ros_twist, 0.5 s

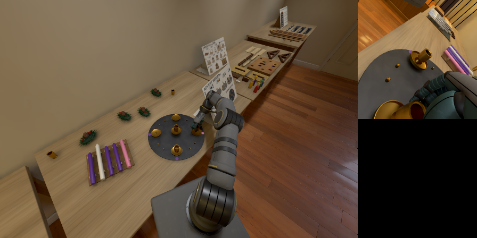R 478 -187 77, 0 0 -100, -26 97 1, 24, tips 13 21 104, 18 58 105, 3 59 105. Base. Head -22 48. Camera 13 128 765, 62 -25 -74, -37 -93 0

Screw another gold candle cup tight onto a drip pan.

twist: {linear: {x: 0.001, y: 0.001, z: -0.019}, angular: {x: 0.00, y: 0.00, z: 0.00}}
gripper: {position: 0.009}
thumb: {thumb_x: 0.000, thumb_y: 0.000, thumb_z: 0.000}
index: {index_x: 0.000, index_y: 0.000, index_z: 0.000}
middle: {middle_x: 0.001, middle_y: -0.004, middle_z: -0.002}
cmd_vel: {linear: {x: 0.000, y: 0.000}, angular: {z: 0.000}}
head: {pan: 0.00, tilt: 0.00}
